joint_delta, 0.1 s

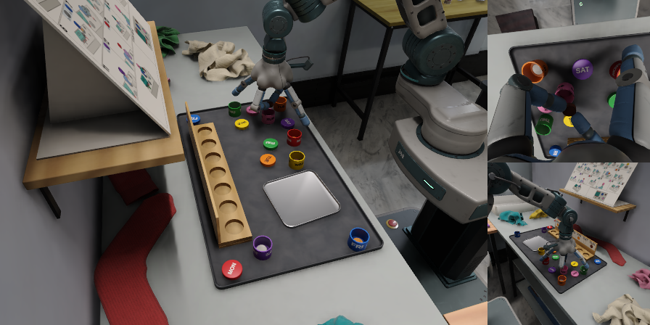R joints 92 -78 25 102 2 51 -54, 441 -274 53, 3 -3 -100, 78 62 0, 17, tips 0 -18 127, 117 0 144, 0 18 127, -117 0 144. Torso joints 523. Base. Camera 746 526 650, -20 -70 -69, -96 28 -1

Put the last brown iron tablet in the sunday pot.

R502507524510506464522499t500499500i500500500m500499499r500500500 B500500500
